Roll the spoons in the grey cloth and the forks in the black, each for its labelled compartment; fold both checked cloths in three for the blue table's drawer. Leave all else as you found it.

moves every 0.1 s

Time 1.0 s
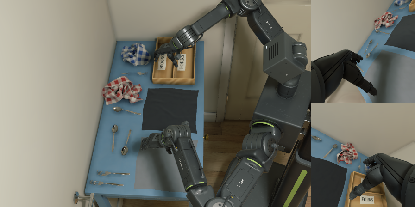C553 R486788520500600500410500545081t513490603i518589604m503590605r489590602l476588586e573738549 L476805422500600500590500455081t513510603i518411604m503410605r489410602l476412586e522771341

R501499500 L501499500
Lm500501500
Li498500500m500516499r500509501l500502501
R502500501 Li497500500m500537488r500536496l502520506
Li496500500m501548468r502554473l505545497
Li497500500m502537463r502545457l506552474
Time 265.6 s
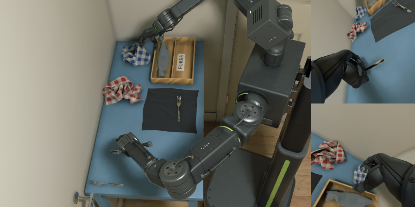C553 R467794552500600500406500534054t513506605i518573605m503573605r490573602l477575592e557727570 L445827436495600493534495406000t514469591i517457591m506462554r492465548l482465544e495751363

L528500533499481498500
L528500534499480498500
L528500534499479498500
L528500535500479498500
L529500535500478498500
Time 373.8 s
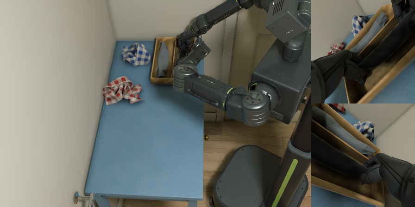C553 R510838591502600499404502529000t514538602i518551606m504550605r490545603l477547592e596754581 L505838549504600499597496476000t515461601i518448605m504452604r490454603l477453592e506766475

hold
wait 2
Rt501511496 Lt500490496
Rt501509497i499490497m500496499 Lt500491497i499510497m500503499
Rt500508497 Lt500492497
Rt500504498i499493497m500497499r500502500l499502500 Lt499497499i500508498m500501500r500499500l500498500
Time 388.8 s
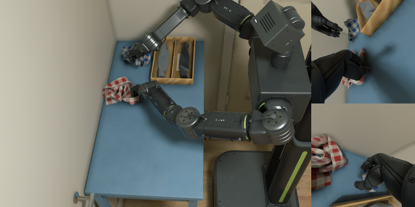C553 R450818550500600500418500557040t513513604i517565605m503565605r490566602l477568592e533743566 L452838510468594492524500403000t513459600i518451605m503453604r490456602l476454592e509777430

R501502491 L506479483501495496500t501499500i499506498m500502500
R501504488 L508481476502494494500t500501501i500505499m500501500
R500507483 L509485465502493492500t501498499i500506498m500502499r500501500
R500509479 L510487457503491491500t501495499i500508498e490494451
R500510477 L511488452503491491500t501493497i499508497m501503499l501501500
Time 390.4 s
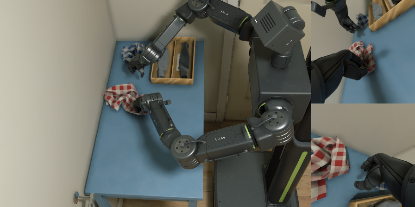C553 R450824538500600500418500557040t513513604i517565605m503565605r490566602l477568592e528746561 L459829484488599494542500409000t513461602i518453605m503454605r490458603l477456592e504773398

R502500495500496500500
R504501490500492500500t500502500l500498500
R507503485500488500500t500508499i500496500m500499500r500499500l500499500
R509505480500484500500t500502500i500499500r500498500l500499500
R511506476500481500500t501509499i500495500m500497500
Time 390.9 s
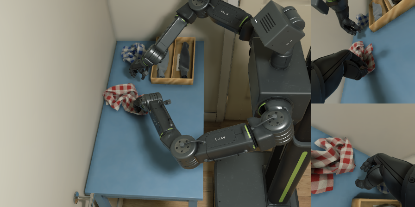C553 R452825533500600500410500545033t513518604i517563605m503564605r490564602l477566592e528746562 L459829484488599494542500409000t513461602i518453605m503454605r490458603l477456592e504773398

R512508473500479500500t500499500i500501500m500500501l500498500
R512509471500477500500t500498500i500500501m500499500
R512510472500478500500i500501500m500499500r500499500
R511510474500479500500
R509511478500483500500t500502500i500498500r500498500l500499500
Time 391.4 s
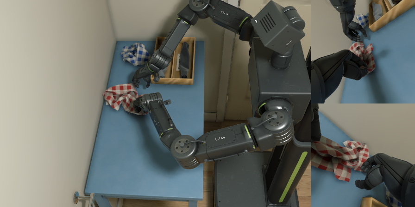C553 R456829522500600501401500515033t513517604i517562605m503562605r490563602l477564592e529747562 L459829484488599494542500409000t513461602i518453605m503454605r490458603l477456592e504773398

R507511483499487500500t500508499i500496499m500499499
R505513488499492500500t500502500i500499500m500499500
R503515493t500499500
R502519496t500496501
R501521498
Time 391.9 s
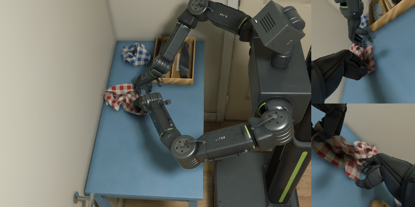C553 R458836518500600500400500505030t513518604i517561605m503561605r490561602l477564592e528751561 L459829484488599494542500409000t513461602i518453605m503454605r490458603l477456592e504773398

R501521498
R501517498
R501511499
hold
hold
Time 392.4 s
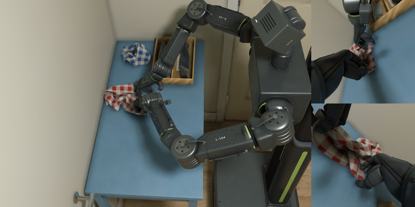C553 R457841518500600500400500505031t513518605i517561605m503561605r490561602l477564592e527755560 L459828484487599494542500409000t513461602i518453605m503454605r490458603l477456592e504773398

hold
Rt500502500i500499501m500499501r500498500l500498500
Rt500506499i500498500m500499500r500495500l500494500
Rt501512497i500495499m500498499r500495500
Rt501518495i500491498m500495499r500495500l500495500
Rt500498501i500499501m500499501r500501500l500501500
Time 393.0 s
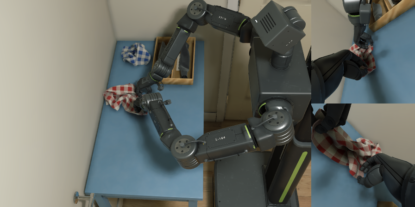C553 R457841517500600500400500505013t513531602i517555604m503557604r490556602l477557592e527755560 L459829484488599494542500409000t513461602i518453605m503454605r490458603l477456592e504773398

Rt500498501i500499500m500500501r500498500l500498500
Rt500504500i500497500m500498500r500497500l500497500 Lr500501500
Rt501516495i500492498m500496499
Rm500495499r500497500l500497500
Rt501511496i500492498m500495499r500497500l500497500
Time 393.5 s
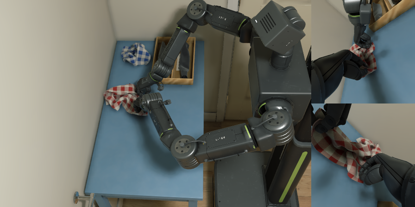C553 R457841518500600500400500505000t514540600i517549603m503553603r490553603l477554592e527755560 L459829484488599494542500409000t513461602i518453605m503454605r490459603l477456592e504773398

Rt499487505i500503502m500501502r500500499l500500499
Rt499488505i500505502m500503502r500498500l500498500
Rt500495502i500502501m500501501r500497500l500498500
R501502500t500496501i500503501m500501501r500499500l500499500
Rt500503499i501500500m500499500r500497500l500497500
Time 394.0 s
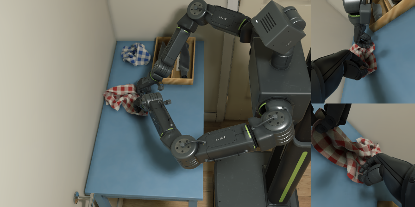C553 R457841517500600500400500505006t513532603i517549604m504552604r490550602l477552592e527755560 L459829484488599494542500409000t513461602i518453605m503454605r490459603l477456592e504773398

Rt501509497i500497499m500498500
Rt502515494i500494498m500497499
Rt501513494i500494498
Rt501509496m500498500
Ri500494499
Rt500490505i500501502m500499502
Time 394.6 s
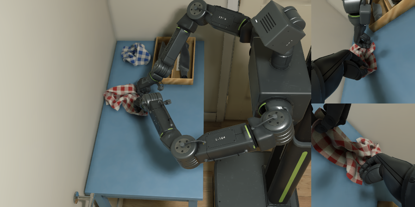C553 R457841518500600500400500505000t513541600i518548604m504549604r490548602l476549592e527755560 L459829484488599494542500409000t513461602i518453605m503454605r490459603l477456592e504773398

Ri500500502m500499502
Rt500495503i500502501m500501501r500498500l500498500
Rt501509497i500497499m500498499r500496500l500496500
Rt502517493i499493497m500496498
Rt502517492i499492497m500495498
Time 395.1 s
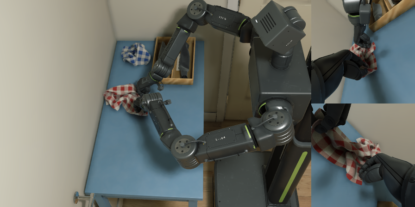C553 R457841517500600500400500505000t512540602i517546604m504546604r490544602l476546592e527755560 L459829484488599494542500409000t513461602i518453605m503454605r490459603l477456592e504773398

hold
hold
Rt501496503i500498501m500498502r500495500l501495500
Rt501496503
Rt501498503i500497501m500497501r500495500l501495500
Rt501503501i500495500m500495500
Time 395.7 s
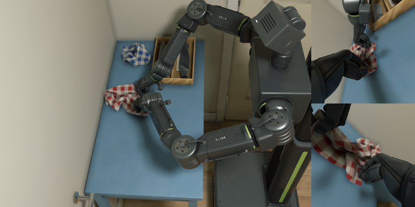C553 R457841517500600500400500505000t512537605i517545606m503544605r489539603l477541592e527755560 L459829484488599494542500409000t513461602i518453605m503454605r490459603l477456592e504773398

Ri500495499m500495500
Ri500494498m500495499
Rt501511497m500498499
R502502500t501510497m500500499r500501500l499501500
R502498500t501503498i500499499m500503499r500504500l499504500
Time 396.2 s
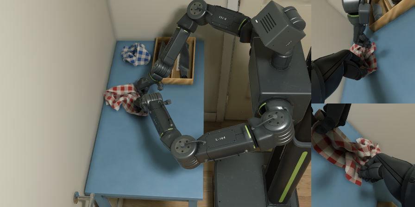C553 R457841517500600500400500505000t512538605i518544606m503542605r490539602l477540592e527755560 L459829484488599494542500409000t513461602i518453605m503454605r490459603l477456592e504773398

R502494500t501497500i500500499m500503500r500506500l498507501
R502490500t501490500i500507500m500507500r500511500l500511500
R502488500t500495500i499500500m500502500r500505500l500504500
R503489499t500492500i500506500m500506500r500507500l501506499
R503491499t500497500i500501500m501502500r500503500l501503500
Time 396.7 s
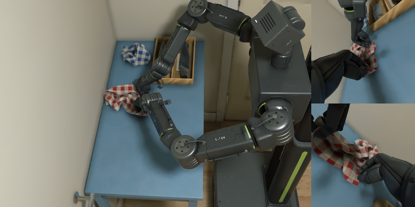C553 R458837518500600500400500505006t512530605i518549606m503548605r490549602l476550592e528753561 L459829484488599494542500409000t513461602i518453605m503454605r490459603l477456592e504773398

R503492499t500492499i500507499m501508500r500507500l499508500
R503493499t500497500i500502500m500503500r500503500l500503500
R503494499t500493500i500507500m500507500r500507500l500507500
R503496499t500497500i500503500m500502500r500503500l501503500
R502497499t500492500i500508500m500507500r500508500l501508500
